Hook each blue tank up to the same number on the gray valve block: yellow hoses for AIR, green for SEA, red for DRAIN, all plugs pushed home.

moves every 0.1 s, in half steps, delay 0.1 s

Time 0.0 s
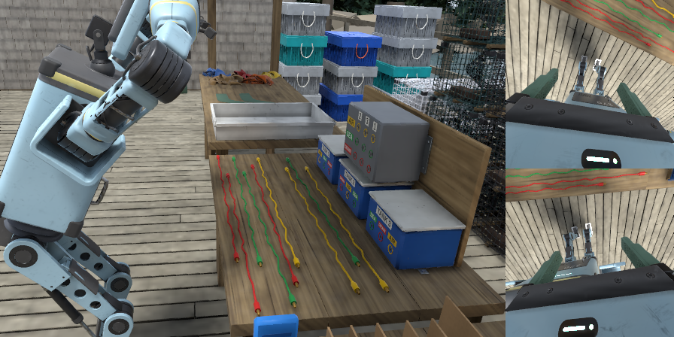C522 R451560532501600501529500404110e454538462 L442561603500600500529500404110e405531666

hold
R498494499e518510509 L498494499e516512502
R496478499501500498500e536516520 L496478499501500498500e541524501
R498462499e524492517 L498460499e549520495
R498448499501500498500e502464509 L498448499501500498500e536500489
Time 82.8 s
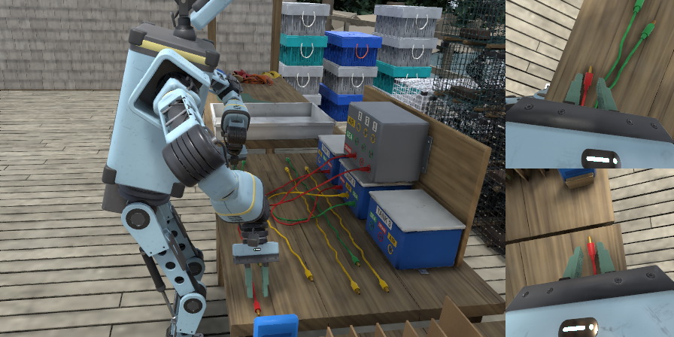C522 R508675463508587451401500483027e472575444 L479676668485587547595500531027e477598712

R500500500
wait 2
R500506500 L500506502
R500514500500502500500 L499512504
R500524498500506500500 L497520504500502500500
R500528498498506500500 L498526502498504500500
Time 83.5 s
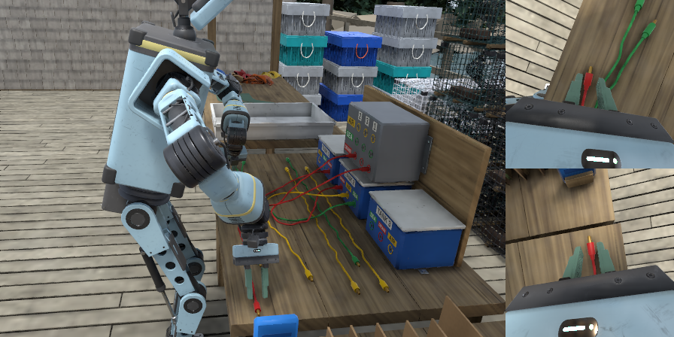C522 R508677463508587451401500484027e473576444 L479678668485587547595500531027e476598712

R500528500e523512509 L500528500
R500526500500502500500 L502524500
R502520500 L500518500
R498514500 L498512500
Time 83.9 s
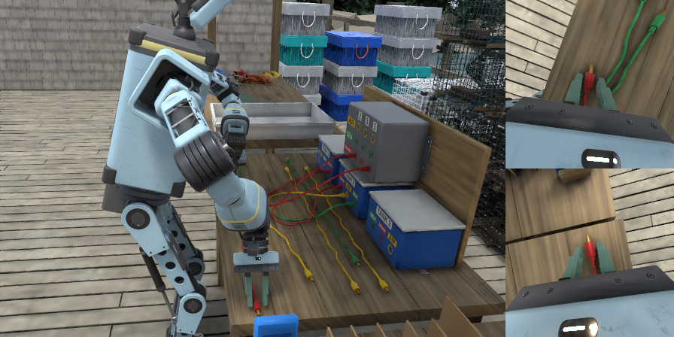C522 R509683463506586450401500487027e477579446 L479683669485587547596500529027e476600711

hold
hold
hold
R500506500502500500473 L500502500500500500473
hold
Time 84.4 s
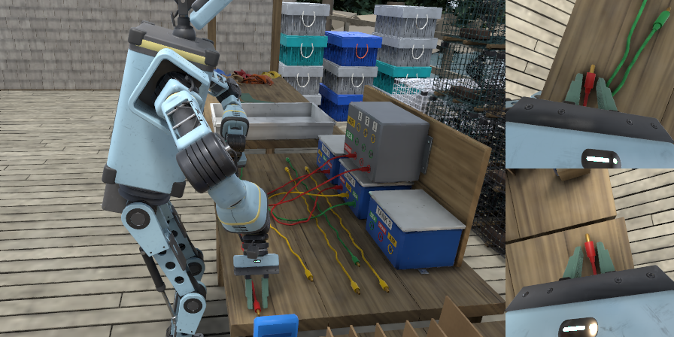C522 R509684463506586450401500487027e478579446 L479685669485587547596500529027e476601711

hold
hold
hold
hold
R494492501 L504486499
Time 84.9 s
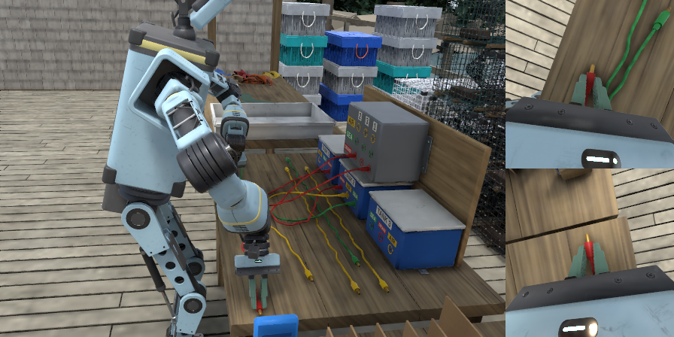C522 R510684463507586450401501487015e478579446 L479685669485587547596500529014e476601710

R497474504499498504500 L508468497
R515450510500492500500 L523442493500508500500
R526434516500486500500 L534428488500516500500
R538432519500476500500 L548426484500526498500e533460496
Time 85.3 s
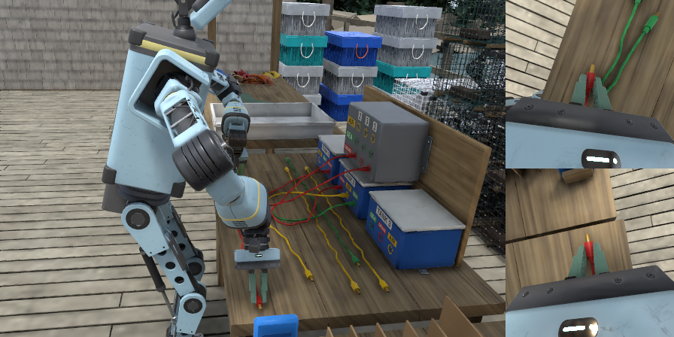C522 R510678464508586450401500485015e475577445 L481678668487587547596500527014e477598711

R546438522500468500500 L559432482500534498500
R551446525500466500500 L569442479498538498500
R557454528502466502500 L576452476498538498500
R563460530502466502500 L582460474498538498500
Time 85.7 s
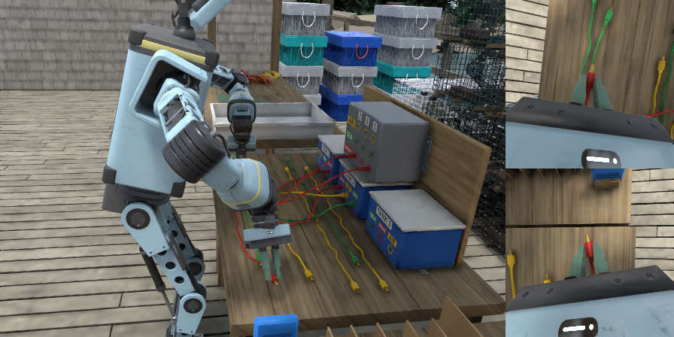C522 R519664469518586453407500464015e472572443 L494663664500588548600499503014e484589710

R566466533500466500500 L586466473498536498500
R570472533500466500500 L585470469498536498500
R570476535500466500500 L583472467498538498500
R567482539502466500500 L580472458498538498500
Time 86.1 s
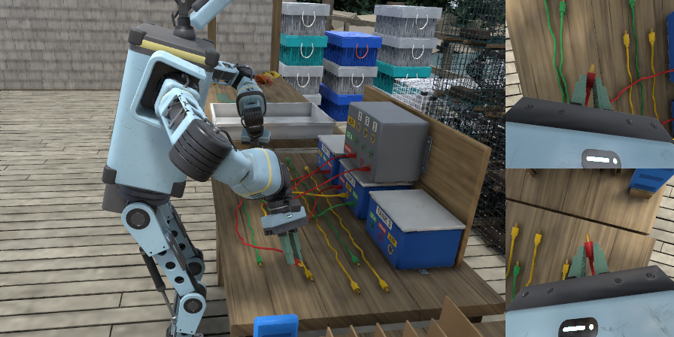C522 R534656476529587460420499440015e476572445 L512655658514588545597497475014e492583706

R567484543502466500500 L575472451498538498500
R564488549500466500500e540502515 L572470445499538496500e535470464
R559492554500466500500 L567472438499538496500
R553496559502466500500 L559472431498538498500
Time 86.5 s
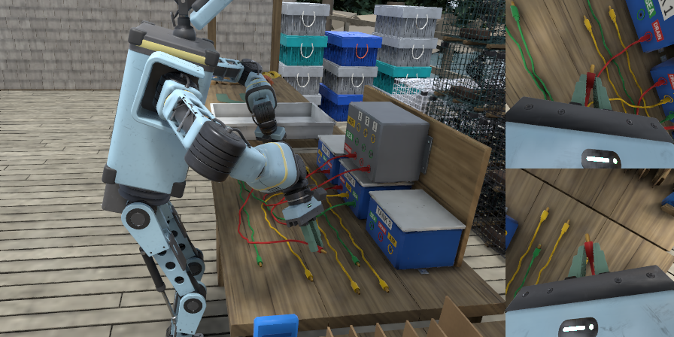C522 R548652486538587469438499422015e483573448 L529648647528588538585495448014e499577699

R544504564502466500500 L550472428498536498500
R535510571500466500500 L545472421498538498500
R527516574500466500500 L541472419498538498500
R520520575502466500500 L537472416498538498500
